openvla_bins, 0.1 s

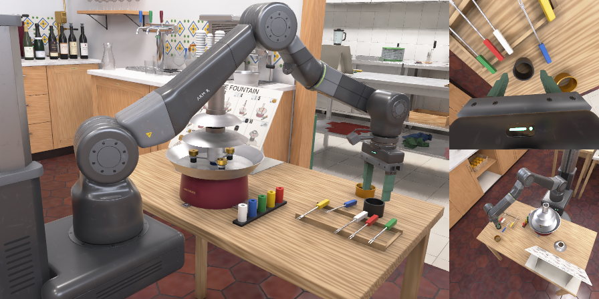R 397 108 1055, -4 96 28, -29 -28 91, 69. Base. Camera 1219, 3 -96 -29

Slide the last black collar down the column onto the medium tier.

128 135 130 128 128 127 159 128 128 128
